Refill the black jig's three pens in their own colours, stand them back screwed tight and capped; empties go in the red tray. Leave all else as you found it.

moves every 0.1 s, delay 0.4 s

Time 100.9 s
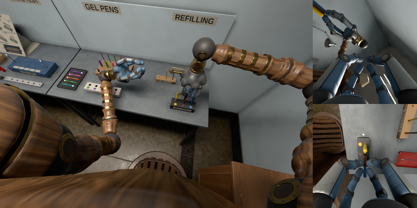C561 R542652353500600500584500554020t500480678i520500679m499520679r480500679e636586309 L476620372585450482522501598022t500521679i521500679m500479679r479500678e436671284

Rt500504500i495500500m500495500r505500500
Rt500504500i495500500m500495500r505500500
Rt500500501i495500500m500499500r505500500
Rt500501499i497500498m500496498r503500498
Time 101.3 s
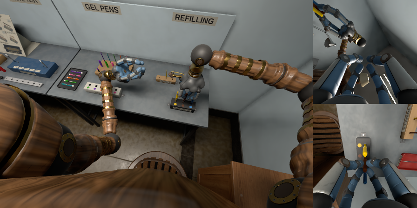C561 R542657353500600500584500553015t500483678i518500679m500518679r482500679e636588308 L476620372585450482522501598022t500521679i521500679m500479679r479500678e436671284

Rt500505497i493500495m500492495r507500495
Rt500508495i489500493m500488493r511500493
hold
R499498499
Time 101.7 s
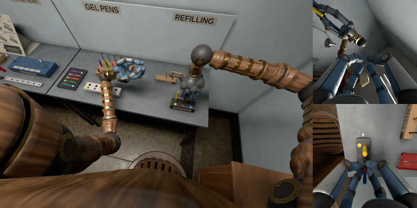C561 R542657353500600500584500554011t500485679i515500680m500515680r485500680e636588308 L476620372585450482522501598022t500521679i521500679m500479679r479500678e436671284

R499491499i490501494e501492502
R500480499
R500463499
R500448499e502475505
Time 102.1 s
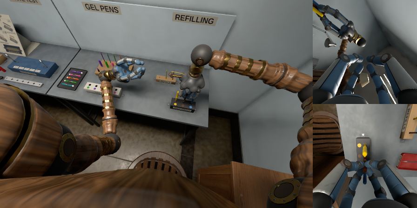C561 R542657353500600500584500554008t500486678i514499678m500514679r486500678e636588308 L476620372585450482522501598022t500521679i521500679m500479679r479500678e436671284

R498440500500501502500e503471504
R496438501501502505500e504472501
R491438503502503511500e508482495
R487440505502505517500
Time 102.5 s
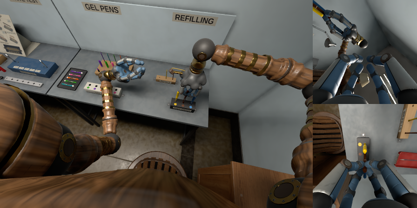C561 R542645353500600500584500554008t500486678i514500678m500514679r486500678e636579310 L476620372585450482522501598022t500521679i521500679m500479679r479500678e436671284

R484451507503507522500
R481464508503508526500
R479477508502509528500
R479486509502509529500e505552478
